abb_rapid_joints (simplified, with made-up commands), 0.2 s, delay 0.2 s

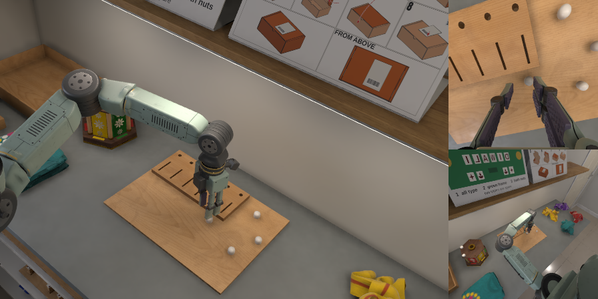R joints -15 107 94 94 73 86 -61, 679 -285 65, -1 1 -100, -29 -96 -1, 36. Torso joints 610. Base. Camera -28 -775 1025, 63 41 -66, 61 -79 9
MoveAbsJ [-15.2,106.6,93.5,93.8,73.5,86.2,-60.8], v10, fine, tool0;
g_MoveTo 36.1;
Set_torso [610.2];
Set_base [0.0,0.0,0.0];

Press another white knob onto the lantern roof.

MoveAbsJ [-13.5,105.7,94.4,93.1,74.5,85.2,-61.7], v40, fine, tool0;
Set_base [0.1,0.0,0.0];
